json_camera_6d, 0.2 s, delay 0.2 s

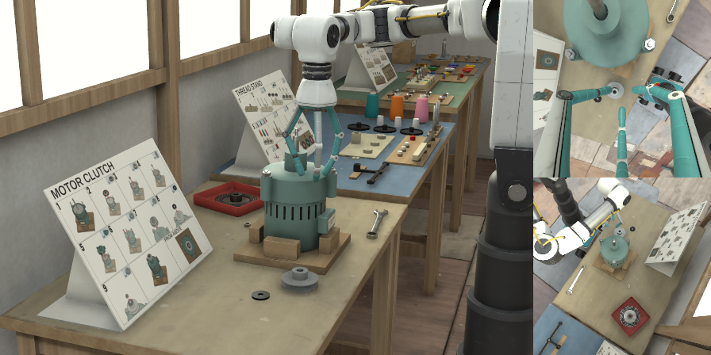R 101 -10 1604, -1 96 29, 89 14 -44, 44, tips 0 -29 200, 25 14 199, -24 14 200. Base. Camera 696, 1 -96 -29
{"arm": {"position": [0.101, -0.010, 1.604], "rotation": [0.459, -0.259, 0.850, 0.889, 0.141, -0.437], "gripper": 0.044, "thumb": [0.000, -0.029, 0.200], "index": [0.025, 0.014, 0.199], "middle": [-0.024, 0.014, 0.200]}, "base": [0.000, 0.000, 0.000]}

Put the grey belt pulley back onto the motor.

{"arm": {"position": [0.090, 0.027, 1.587], "rotation": [0.132, -0.290, 0.948, 0.991, 0.040, -0.126], "gripper": 0.044, "thumb": [0.000, -0.029, 0.200], "index": [0.025, 0.014, 0.199], "middle": [-0.025, 0.014, 0.199]}, "base": [0.000, 0.000, 0.000]}
